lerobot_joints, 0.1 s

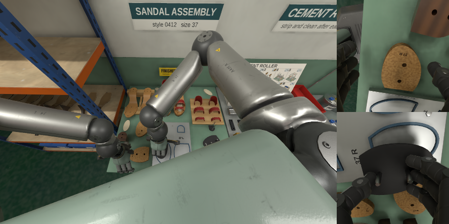R joints 92 9 -117 129 -67 -17 51, 290 -33 82, 2 2 -100, -91 40 -1, 46, tips 0 -31 145, 23 26 146, 0 32 147, -23 26 146. L joints 94 26 -127 137 -62 -22 2, 289 142 71, 0 0 -100, 98 -21 0, 99, tips 0 59 145, 23 -57 147, 0 -57 147, -23 -57 147. Torso joints 832. Base. Head -19 58. Camera 120 -21 704, 50 -17 -85, -33 -94 0
{"right_j1.pos": 91.7, "right_j2.pos": 8.8, "right_j3.pos": -117.2, "right_j4.pos": 129.4, "right_j5.pos": -67.1, "right_j6.pos": -17.0, "right_j7.pos": 50.9, "right_grip.pos": 36, "right_thumb_x.pos": 0.0, "right_thumb_y.pos": -31.5, "right_thumb_z.pos": 145.0, "right_index_x.pos": 23.0, "right_index_y.pos": 26.2, "right_index_z.pos": 145.7, "right_middle_x.pos": 0.0, "right_middle_y.pos": 31.8, "right_middle_z.pos": 147.0, "right_ring_x.pos": -23.0, "right_ring_y.pos": 26.2, "right_ring_z.pos": 145.7, "left_j1.pos": 94.3, "left_j2.pos": 26.2, "left_j3.pos": -127.0, "left_j4.pos": 137.3, "left_j5.pos": -62.1, "left_j6.pos": -22.4, "left_j7.pos": 2.4, "left_grip.pos": 79, "left_thumb_x.pos": 0.0, "left_thumb_y.pos": 59.3, "left_thumb_z.pos": 144.6, "left_index_x.pos": 23.0, "left_index_y.pos": -57.4, "left_index_z.pos": 146.9, "left_middle_x.pos": 0.0, "left_middle_y.pos": -57.4, "left_middle_z.pos": 146.9, "left_ring_x.pos": -23.0, "left_ring_y.pos": -57.4, "left_ring_z.pos": 146.9, "t1.pos": 832.0, "forward.pos": 0.0, "left.pos": 0.0, "turn_left.pos": 0.0, "pan.pos": -19.2, "tilt.pos": 58.0}

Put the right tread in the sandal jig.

{"right_j1.pos": 90.3, "right_j2.pos": 6.6, "right_j3.pos": -117.7, "right_j4.pos": 128.4, "right_j5.pos": -67.1, "right_j6.pos": -18.1, "right_j7.pos": 50.1, "right_grip.pos": 24, "right_thumb_x.pos": 0.0, "right_thumb_y.pos": -28.6, "right_thumb_z.pos": 144.1, "right_index_x.pos": 23.0, "right_index_y.pos": 27.2, "right_index_z.pos": 145.7, "right_middle_x.pos": 0.0, "right_middle_y.pos": 26.8, "right_middle_z.pos": 146.0, "right_ring_x.pos": -23.0, "right_ring_y.pos": 27.2, "right_ring_z.pos": 145.7, "left_j1.pos": 94.3, "left_j2.pos": 26.2, "left_j3.pos": -127.0, "left_j4.pos": 137.2, "left_j5.pos": -62.1, "left_j6.pos": -22.4, "left_j7.pos": 2.3, "left_grip.pos": 79, "left_thumb_x.pos": 0.0, "left_thumb_y.pos": 59.4, "left_thumb_z.pos": 145.3, "left_index_x.pos": 23.0, "left_index_y.pos": -57.5, "left_index_z.pos": 146.9, "left_middle_x.pos": 0.0, "left_middle_y.pos": -57.5, "left_middle_z.pos": 146.9, "left_ring_x.pos": -23.0, "left_ring_y.pos": -57.5, "left_ring_z.pos": 146.9, "t1.pos": 832.1, "forward.pos": 0.0, "left.pos": 0.2, "turn_left.pos": 0.0, "pan.pos": -19.2, "tilt.pos": 58.0}
